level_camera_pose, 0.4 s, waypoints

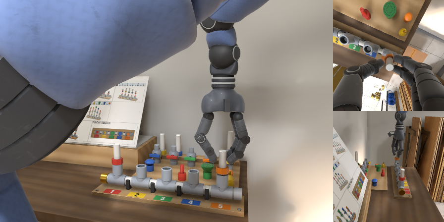R 145 210 662, 0 100 0, 100 0 4, 22, tips 0 -23 177, 15 21 178, -15 22 178. Camera 1168, 0 14 99, 100 1 0
R536553416500600500600500504022t500500500i500500500m500500500

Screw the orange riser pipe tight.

R536553416500600500600500506017t500504500i500497500m500496500
